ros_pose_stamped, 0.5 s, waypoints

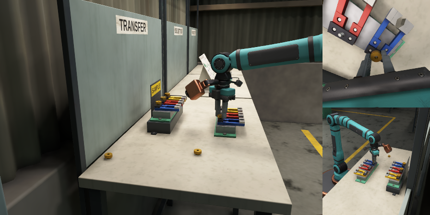R 485 -339 78, 0 0 -100, -44 90 1, 27. Base. Camera 869 699 406, -11 -96 -26, -99 12 -2
pose: {position: {x: 0.4852, y: -0.3393, z: 0.0775}, orientation: {x: 0.224, y: -0.975, z: -0.002, w: 0.001}}
gripper: {position: 0.0267}
base: {forward: 0.0000, left: 0.0000, turn_left: 0.000}

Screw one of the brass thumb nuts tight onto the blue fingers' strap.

pose: {position: {x: 0.4856, y: -0.3398, z: 0.0784}, orientation: {x: -0.373, y: -0.928, z: 0.002, w: 0.002}}
gripper: {position: 0.0000}
base: {forward: -0.0002, left: 0.0002, turn_left: 0.000}
